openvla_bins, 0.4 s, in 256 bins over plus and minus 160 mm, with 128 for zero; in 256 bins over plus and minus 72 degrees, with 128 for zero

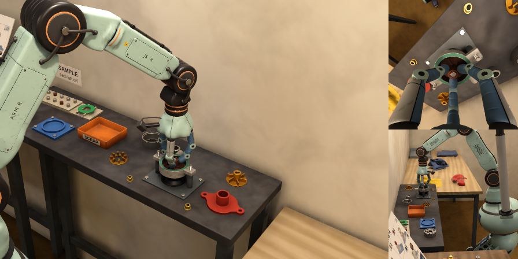R -54 80 1342, -5 85 52, 24 -50 83, 20, tips 0 -18 147, 16 9 147, -15 9 147. Base. Camera 855, 5 -85 -53

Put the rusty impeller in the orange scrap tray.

128 128 128 128 128 128 59 128 154 108 98 111 98 159 110 97 128 128 128
